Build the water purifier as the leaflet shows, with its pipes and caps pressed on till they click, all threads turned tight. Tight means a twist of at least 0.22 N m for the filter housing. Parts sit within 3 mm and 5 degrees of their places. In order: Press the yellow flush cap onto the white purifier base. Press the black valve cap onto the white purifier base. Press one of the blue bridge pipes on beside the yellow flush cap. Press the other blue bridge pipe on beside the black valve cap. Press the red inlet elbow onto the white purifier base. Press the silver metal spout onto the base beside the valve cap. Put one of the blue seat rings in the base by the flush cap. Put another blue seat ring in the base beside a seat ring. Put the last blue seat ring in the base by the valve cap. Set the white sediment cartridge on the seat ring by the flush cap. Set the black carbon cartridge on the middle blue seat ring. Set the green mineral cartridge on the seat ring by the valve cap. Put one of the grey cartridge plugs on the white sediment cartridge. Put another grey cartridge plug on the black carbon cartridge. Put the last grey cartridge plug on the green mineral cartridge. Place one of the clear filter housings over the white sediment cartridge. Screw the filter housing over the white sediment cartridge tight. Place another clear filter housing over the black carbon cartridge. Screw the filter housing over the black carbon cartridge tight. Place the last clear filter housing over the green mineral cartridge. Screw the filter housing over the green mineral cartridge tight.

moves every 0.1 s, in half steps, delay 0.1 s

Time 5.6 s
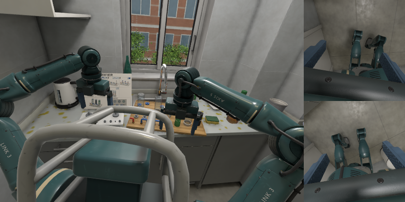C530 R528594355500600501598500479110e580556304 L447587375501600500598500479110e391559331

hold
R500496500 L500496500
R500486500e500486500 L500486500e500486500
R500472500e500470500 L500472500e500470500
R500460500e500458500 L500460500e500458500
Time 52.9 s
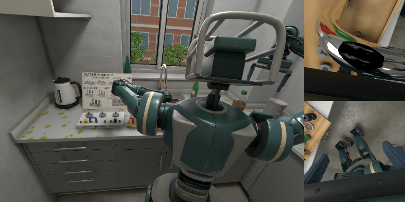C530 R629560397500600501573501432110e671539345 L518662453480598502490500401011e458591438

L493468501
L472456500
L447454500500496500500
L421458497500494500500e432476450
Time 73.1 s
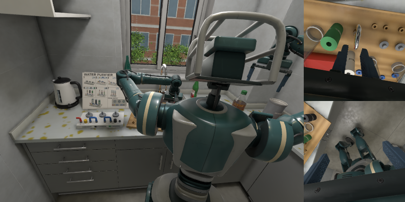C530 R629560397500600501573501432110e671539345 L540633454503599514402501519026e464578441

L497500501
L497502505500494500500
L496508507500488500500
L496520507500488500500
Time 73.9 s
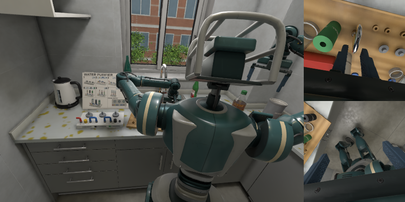C530 R629560397500600501573501432110e671539345 L539642456502599513401501510026e464582441

L502548505
L502536505
L501524503
L501512503
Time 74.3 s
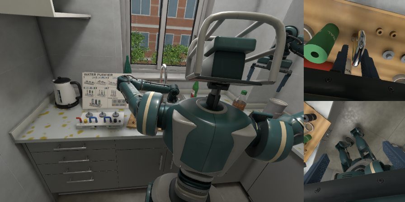C530 R629560397500600501573501432110e671539345 L540650457502599513401501511026e465586442

L500504500
hold
L500500500500500500474
hold
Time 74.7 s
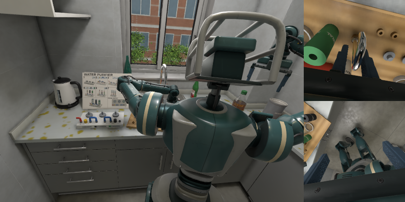C530 R629560397500600501573501432110e671539345 L540651457502599513401501511021e465586442

hold
hold
hold
hold
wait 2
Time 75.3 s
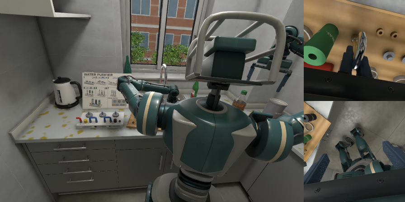C530 R629560397500600501573501432110e671539345 L540651457502599513401501510009e465586442

L500484500
L497466501
L491454500
L479450500502498501500
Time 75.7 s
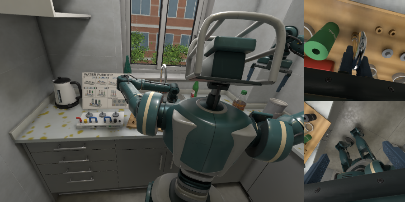C530 R629560397500600501573501432110e671539345 L539645457503599513401501511009e464584441

L448452498500496500500e456472473
L417456497497494501500
L396468494497492501500
L388480494497492501500
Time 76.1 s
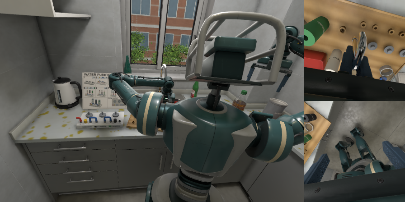C530 R629560397500600501573501432110e671539345 L520635456502599513400501506009e450580432

L387492493497492501500
L386496495499492502500
L386500495499492502500
L387500493497492501500
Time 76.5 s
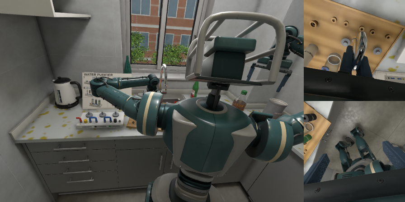C530 R629560397500600501573501432110e671539345 L496634455501599512400501500009e433583413

L387500493497490501500
L387500493499490502500
L388504494499492502500
L390506495499492502500
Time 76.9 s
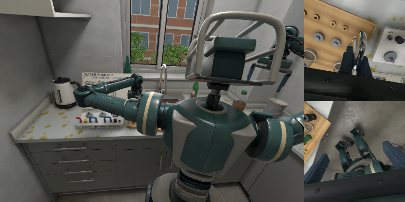C530 R629560397500600501573501432110e671539345 L472635453500599511400501494009e424586393

L392512496497492501500
L397518495497492501500e490512437
L420528496e494510453
L446530497501496503500e497506469
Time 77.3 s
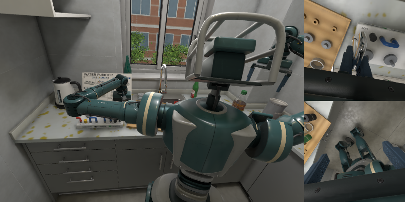C530 R629560397500600501573501432110e671540345 L454639452500600510401501489009e421588380

L475520500e500502488
L493508501
L500502500500500500500
hold
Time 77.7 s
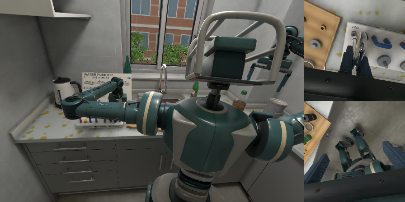C530 R629560397500600501573501432110e671539345 L451641452499600510401500488009e421588378

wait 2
L503506499
L504514500498500499500
L503516499
L501512498
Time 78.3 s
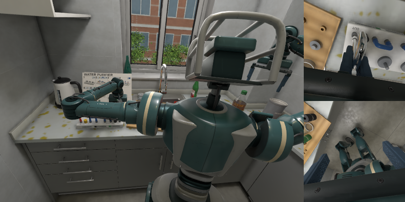C530 R629560397500600501573501432110e671539345 L451643451499600509401500488009e421588379

L500510500
hold
hold
hold
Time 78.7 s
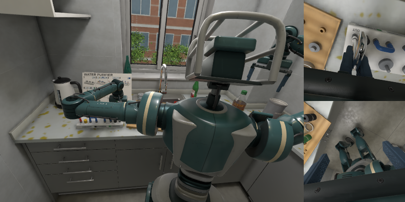C530 R629560397500600501573501432110e671539345 L451645451499600509401500488009e421588379

L500502500
L500506500
L500512500
L499516502
L499522502
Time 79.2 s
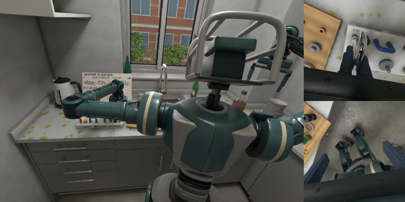C530 R629560397500600501573501432110e671539345 L451645451499600509401500488009e421588379

L499526502
hold
hold
L499516502
L499508502
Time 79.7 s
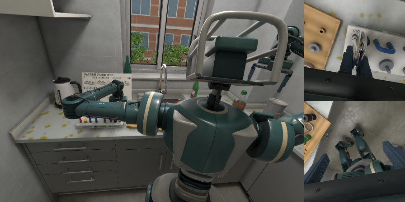C530 R629560397500600501573501432110e671539345 L451646451499600509401501488009e421588379

L499500502
L499494502
L499492502
hold
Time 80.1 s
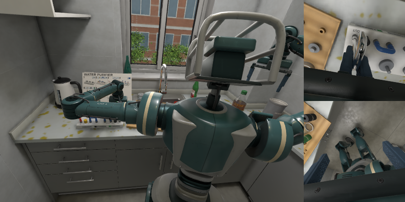C530 R629560397500600501573501432110e671539345 L451646451500600509401501488009e421588378

hold
L499492502499500502513
hold
hold
hold
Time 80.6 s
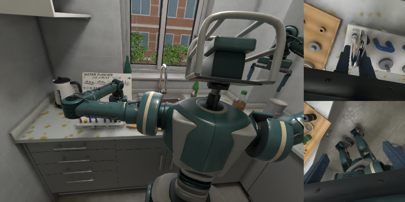C530 R629560397500600501573501432110e671539345 L451644451499600509401500488022e421588379

hold
hold
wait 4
L499476497
L500448496500500500540
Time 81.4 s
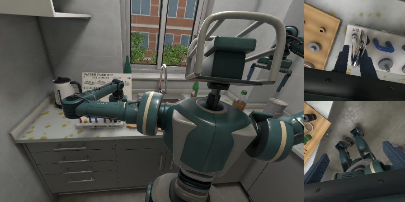C530 R629560397500600501573501432110e671539345 L451643451499600509401500488022e421588378

L504420498500498500540
L509408505500492500540
L521424528498480499540
L536454550498470496533
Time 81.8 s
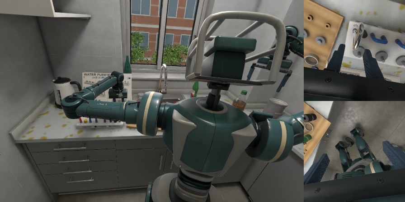C530 R629560397500600501573501432110e671539345 L453626453499600509402501482052e422587383

L542478563496464495500
L541488565498462496500
L542494563497464498500
L542496563497464498500
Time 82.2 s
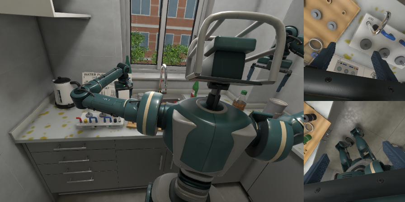C530 R629560397500600501573501432110e671539345 L462622466500600506410502456076e426584400

L544498564499462497500e535484568
L543500566499462497500e538482567
L543498566498462499500e544482569
L544502564497462498500
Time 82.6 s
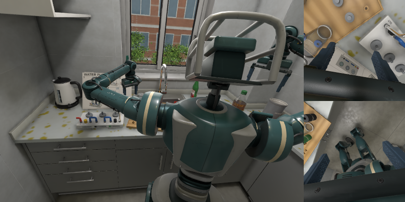C530 R629560397500600501573501432110e671539345 L470622479500600504424503436076e435581416

L544502564498464499500
L542504563498464499500
L542510563498462499500
L539516561498464499500
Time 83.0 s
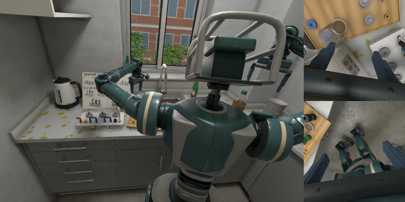C530 R629560397500600501573501432110e671539345 L480623494501600501447501415076e446579428

L532528548500472500500
L522532533500482500500
L511524518500490500500
hold
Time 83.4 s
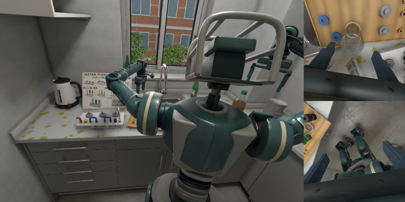C530 R629560397500600501573501432110e671539345 L485629502501600500461500408076e454581435

hold
hold
hold
hold
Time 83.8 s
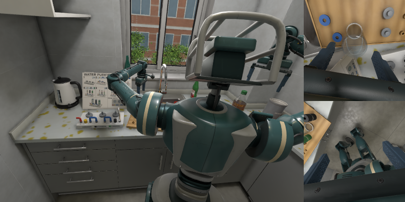C530 R629560397500600501573501432110e671539345 L485629502501600500461500408076e453581435

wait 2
L500516500
L501532498
L501542498
L501540498501500498500
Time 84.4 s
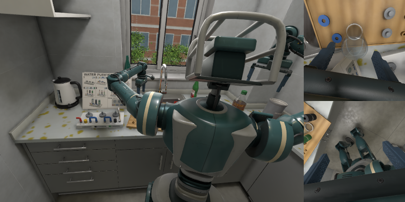C530 R629560397500600501573501432110e671539345 L485633502501600500461500408076e453583435

L501532498e497506498
L500520500
L500510500
hold
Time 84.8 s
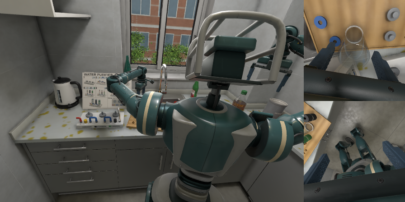C530 R629560397500600501573501432110e671539345 L485639502501600500461501408076e452584434

L500500500
L500500500500500500471
hold
hold
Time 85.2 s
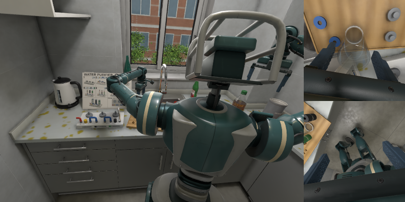C530 R629560397500600501573501432110e671539345 L485639502501600500461501408061e452584434

hold
hold
hold
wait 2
L499478497500494500500
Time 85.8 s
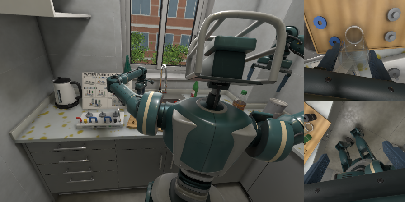C530 R629560397500600501573501432110e671539345 L485639502501600500461501408058e452584434

L501458494500488500500
L503456486500478500500
L505468480500470500500
L506480478500466500500
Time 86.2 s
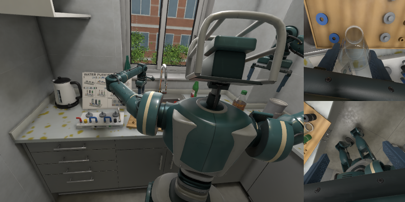C530 R629560397500600501573501432110e671539345 L486632499501600501475501403058e451582433

L507488479500464500500
L507494479498464499500
L506498478498466499500
L506506478500466500500e491496492
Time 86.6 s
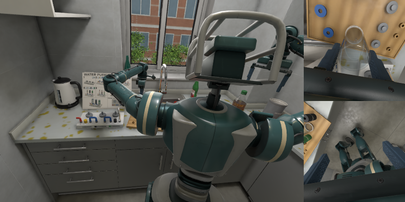C530 R629560397500600501573501432110e671539345 L488630494501600500501500400058e448582431

L505512480500466500500
L504524484500472500500
L504532489498482499500
L501526494498490499500
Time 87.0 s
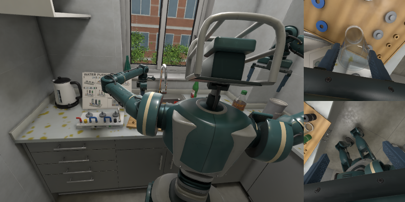C530 R629560397500600501573501432110e671539345 L489635491501600500521500402058e446583429

hold
hold
hold
L501508498
L501514498
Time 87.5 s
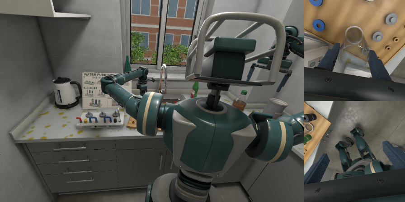C530 R629560397500600501573501432110e671539345 L489637491502600500523500403058e446583429

L500516500
L500510500
L502506501
hold
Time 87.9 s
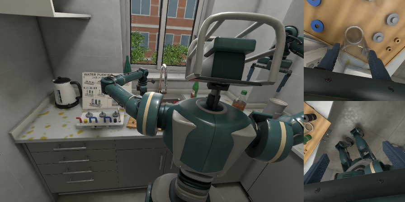C530 R629560397500600501573501432110e671539345 L489639491502600500523499403058e446584429

hold
hold
L500500500502500501513
hold
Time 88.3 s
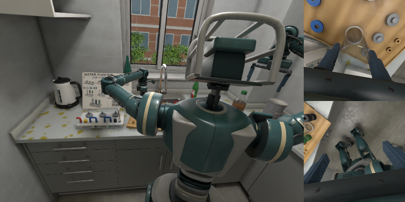C530 R629560397500600501573501432110e671539345 L489639491501600500523500403062e446584429

hold
hold
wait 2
L498478499
L499454502500502500485
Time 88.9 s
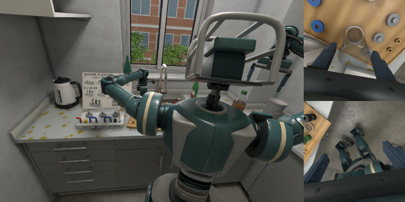C530 R629560397500600501573501432110e671539345 L489638491501600500523500403071e446584429

L498432512499506502500
L497426526500510504500
L492444546501518507500e535474527
L490472563500526512500e547478531
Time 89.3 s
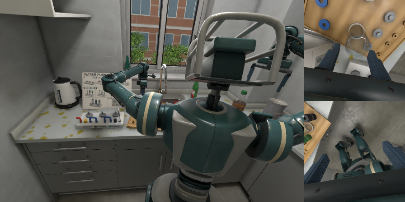C530 R629560397500600501573501432110e671539345 L488624496499600501515501401056e450579432

L486500573501530514500e558490540
L488518574501532514500e562498537
L487546571501530514500
L490570563500526512500
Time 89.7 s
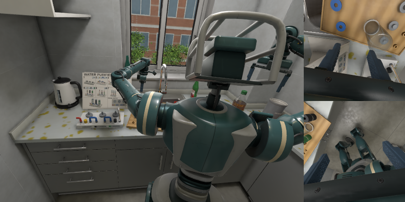C530 R629560397500600501573501432110e671539345 L485627511489599502493501400056e463578441

L491592548500520509500
L493602533502514505500
L495604520502508504500
L498600512501504503500
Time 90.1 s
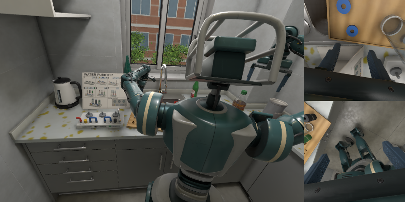C530 R629560397500600501573501432110e671539345 L483647518485599503482500402056e472587445

L499584506501502503500
L500562504
L499532502
L500510500
